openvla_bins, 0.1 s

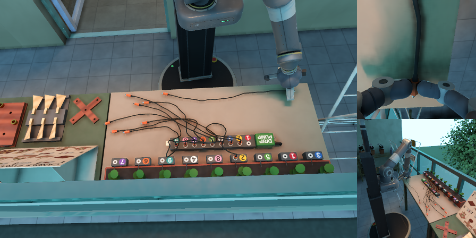R 533 -138 1115, 40 40 82, 12 -91 39, 5, tips 0 -18 158, 30 122 159, 0 11 159, -30 121 160. Base. Camera 1009, -7 -41 -91

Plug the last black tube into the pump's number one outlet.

128 130 118 125 123 127 0 128 129 128 128 127 129 128 127 128 128 126 129 128 128 128
